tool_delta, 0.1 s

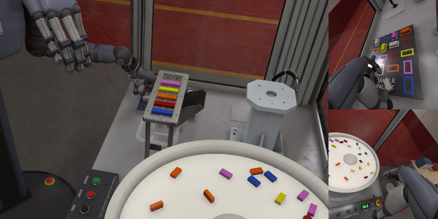R -153 340 587, 0 100 0, 68 0 -73, 96, tips 15 -12 123, 21 106 124, 4 106 125, -13 107 122, -28 104 102. L -19 960 1305, 0 100 1, -93 0 -36, 26, tips 16 -18 106, 17 -75 108, 6 -44 74, -10 -40 66, -22 -40 59. Base. Camera 1721, 4 62 78, 100 -6 0

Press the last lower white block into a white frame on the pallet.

R501499499 L500500500500501500501t500500500i500500500m500500500r500500499l500500500 B500500500
